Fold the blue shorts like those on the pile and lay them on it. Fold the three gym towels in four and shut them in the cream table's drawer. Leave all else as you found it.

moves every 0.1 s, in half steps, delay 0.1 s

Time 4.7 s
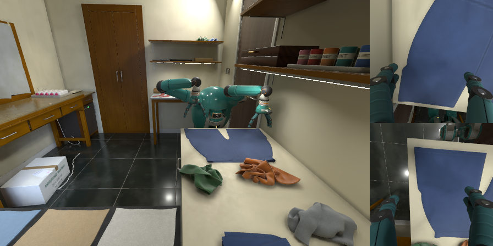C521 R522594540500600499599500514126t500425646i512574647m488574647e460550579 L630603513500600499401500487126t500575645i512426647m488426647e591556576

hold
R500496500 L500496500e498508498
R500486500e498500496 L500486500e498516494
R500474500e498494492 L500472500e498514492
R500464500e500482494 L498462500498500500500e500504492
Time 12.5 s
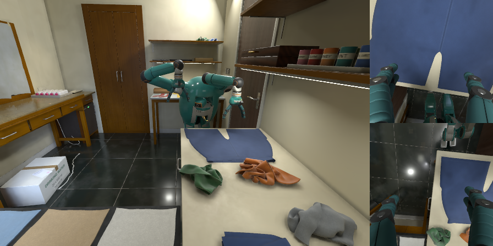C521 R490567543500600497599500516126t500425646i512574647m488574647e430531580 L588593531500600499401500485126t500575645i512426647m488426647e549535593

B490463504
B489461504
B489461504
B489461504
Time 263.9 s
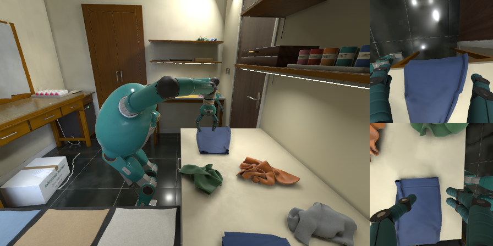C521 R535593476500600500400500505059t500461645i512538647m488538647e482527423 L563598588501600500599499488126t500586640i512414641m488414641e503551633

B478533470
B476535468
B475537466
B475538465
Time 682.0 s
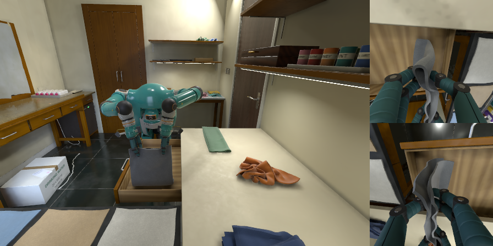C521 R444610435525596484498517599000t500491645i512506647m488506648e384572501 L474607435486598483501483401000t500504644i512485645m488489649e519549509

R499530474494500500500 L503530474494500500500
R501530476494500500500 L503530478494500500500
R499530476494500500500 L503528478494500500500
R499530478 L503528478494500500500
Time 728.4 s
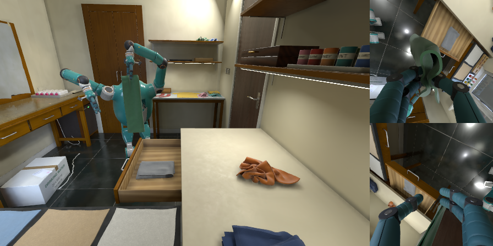C521 R349586537545583468462550578032t500475645i512524646m488524646e265531603 L405531560505592461543462418000t500503645i512488644m488490648e455508626

B506484513
B506481515
B507479516
B508477518
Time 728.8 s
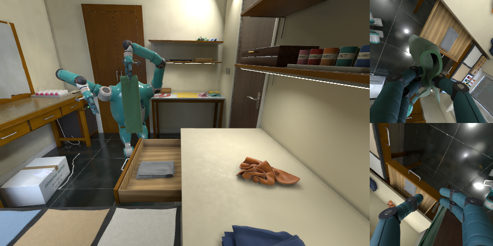C521 R349586532546583469460550576032t500475645i512524646m488524646e262531594 L404531557506592461546462419000t500503645i512488644m488490648e452508623

B509475520
B509472522
B510470523
B511469525
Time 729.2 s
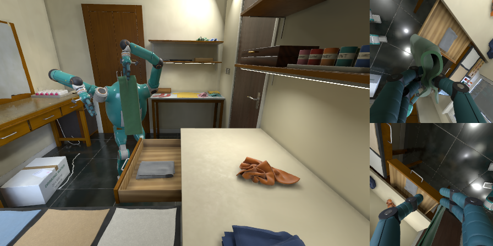C521 R349586523547584472455550574032t500475645i512524646m488524646e259531579 L403531551508592461550462422000t500503645i512488644m488490648e446508620

B511467526
B512465528
B512464528
B513464529
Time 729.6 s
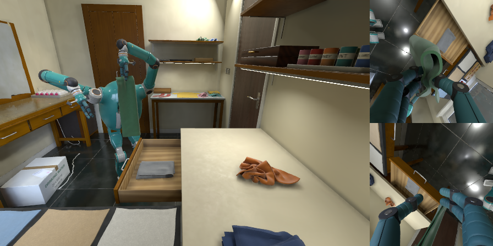C521 R350586509549584476449550570032t500475645i512524646m488524646e256531559 L401531541512592462557462427000t500503645i512488644m488490648e439508615

B513463530
B513462530
B513461531
B514460531
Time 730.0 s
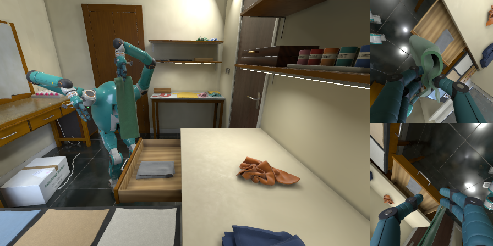C521 R353586497551584480444550566032t500475645i512524646m488524646e255531537 L401531533515592463563463432000t500503645i512488644m488490648e432508609

B514461531
B514461531
B513461531
B513462530
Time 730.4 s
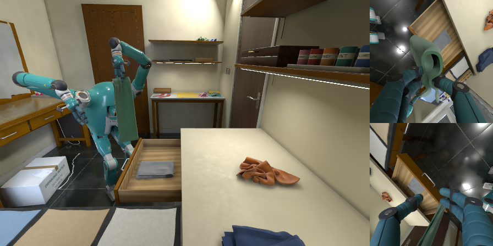C521 R357586480553584486437550559032t500475645i512524646m488524646e256531513 L401531522519592465570462439000t500503645i512488644m488490648e425508601

B513463529
B513464529
B512465528
B511466527
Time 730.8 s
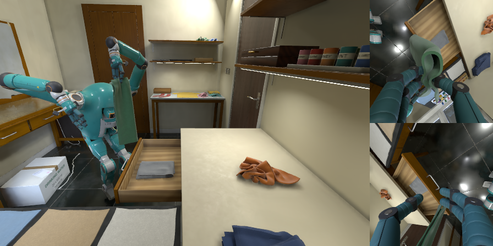C521 R363586467554584490432550553032t500475645i512524646m488524646e258531490 L403531512522592467575462445000t500503645i512488644m488490648e420508594

B511468525
B511470524
B510471523
B509473521
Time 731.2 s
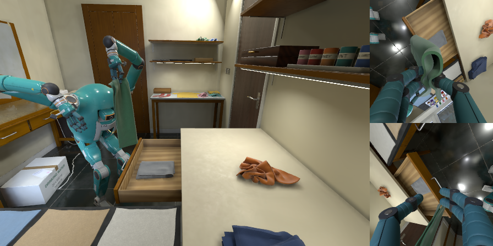C521 R368586456555583495428550548032t500475645i512524646m488524646e263531471 L405531504524592469579462451000t500503645i512488644m488490648e415508587

B508475519
B507478517
B506481516
B506483514
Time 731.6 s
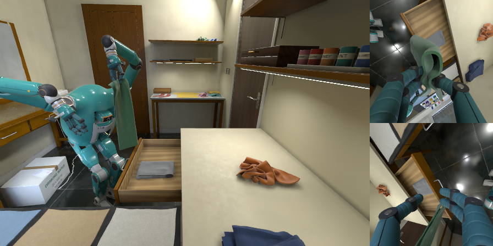C521 R373586448555583498425550543032t500475645i512524646m488524646e266531456 L406531498526592470582463456000t500503645i512488644m488490648e412508581

B505486511
B504488509
B503491507
B502494505
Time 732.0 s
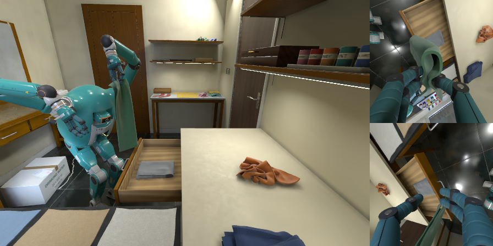C521 R376586444555583500424550541032t500475645i512524646m488524646e269531448 L408531495527592471583463459000t500503645i512488644m488490648e410508578

hold
B500498501
B501497502
B502494504
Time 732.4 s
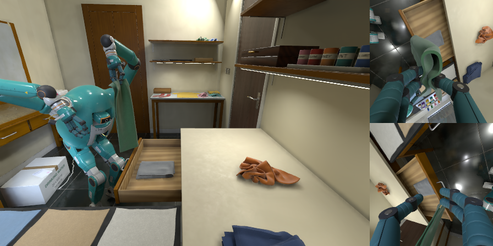C521 R377586442555583501423550540032t500475645i512524646m488524646e270531446 L408531494527592471584463460000t500503645i512488644m488490648e410508577

B504490506
B505487508
B506484510
B507481512
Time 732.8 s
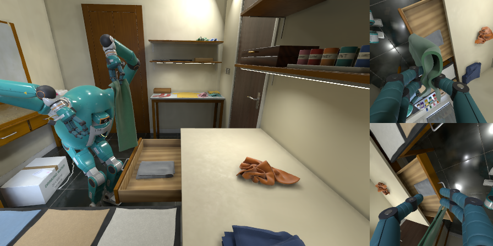C521 R379586439555583501423550539032t500475645i512524646m488524646e272531441 L409531491528592472584462461000t500503645i512488644m488490648e409508574

B508479513
B509476515
B510474517
B511471518
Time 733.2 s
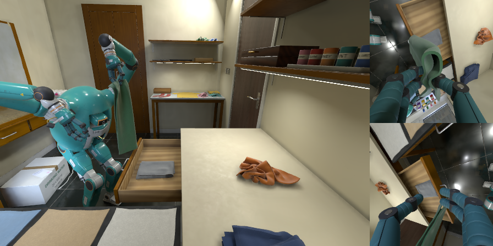C521 R382586432555583504421550535032t500475645i512524646m488524646e276531429 L411531485529592473586462465000t500503644i512488644m488490648e408508568

B512469519
B513467521
B513466522
B514465522
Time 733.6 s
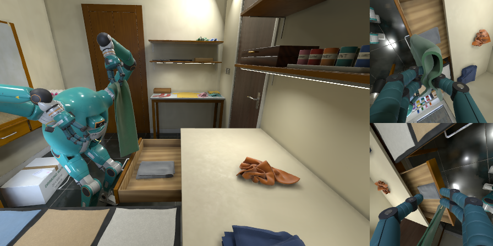C521 R389586422555583507419550531032t500475645i512524646m488524646e282531413 L414531477531592475588462470000t500503644i512488644m488490648e406508559

B515464523
B515463524
B515461525
B515461525
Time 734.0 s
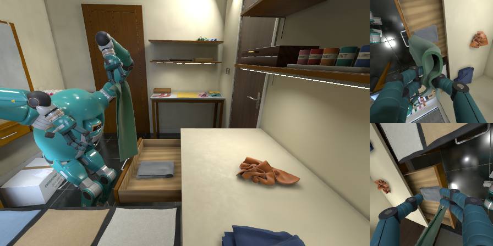C521 R397586410554584511417550525032t500475645i512524646m488524646e292531394 L419531467532592477590462476000t500503644i512488644m488490648e405508548

B515461524
B515461524
B515462525
B515463524
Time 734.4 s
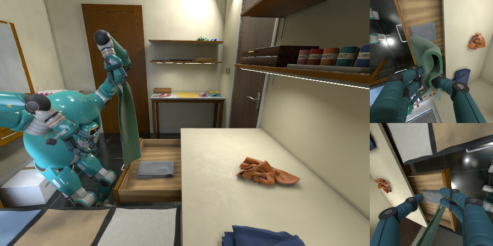C521 R407586398553584515416550519032t500475645i512524646m488524646e303531374 L424531456534592479591462483000t500503644i512488644m488490648e404508537

B514463523
B514464522
B513466522
B513468521
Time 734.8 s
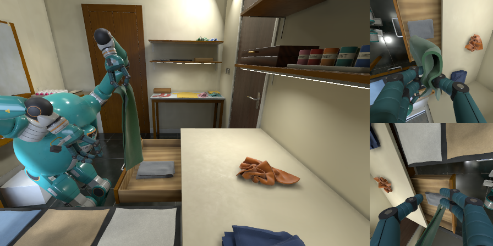C521 R417586388552583519414550513032t500475645i512524646m488524646e315531356 L430531447535592482592462489000t500503644i512488644m488490648e404508526

B512470519
B511472518
B510474517
B509476515
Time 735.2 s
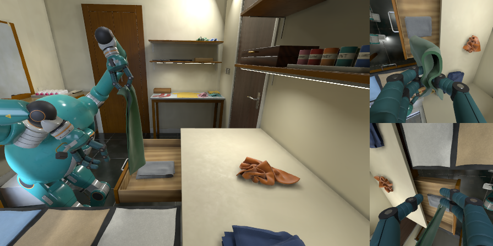C521 R426586380551584522414550507032t500475645i512524646m488524646e326531342 L436531439536592484593463495000t500503644i512488644m488490648e405508517

B508479513
B507482511
B505485509
B504488508
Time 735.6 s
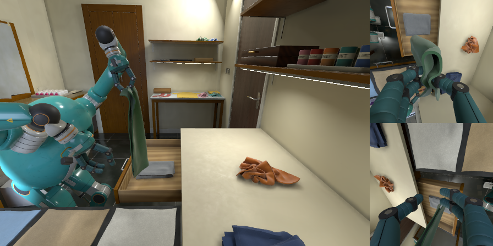C521 R433586374550583524414550504032t500475645i512524646m488524646e335531333 L440531434537592486593463499000t500503644i512488644m488490648e406508510

B503491506
B502494504
hold
hold
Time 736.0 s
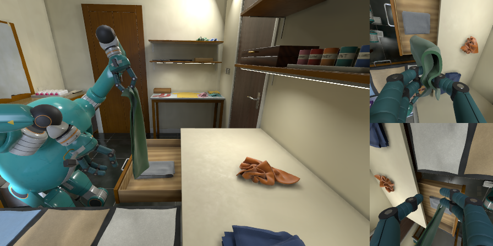C521 R436586372549583525414550502032t500475645i512524646m488524646e338531329 L441531432537592486593463500000t500502644i512488644m488490648e406508507

hold
hold
hold
hold
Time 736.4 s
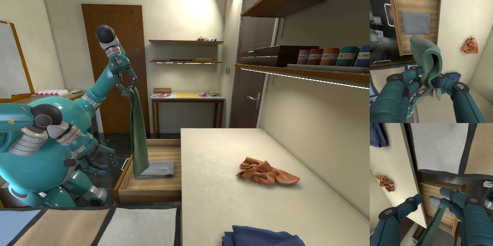C521 R436586372549583525414550502032t500475645i512524646m488524646e338531329 L441531432537592486593463501000t500503644i512488644m488490648e406508507

hold
hold
hold
hold
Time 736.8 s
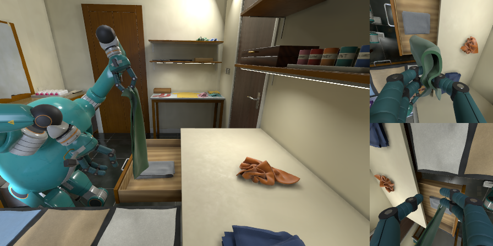C521 R436586372549583525414550502032t500475645i512524646m488524646e338531328 L441531432537592486593463500000t500503644i512488644m488490648e406508507

hold
hold
hold
hold
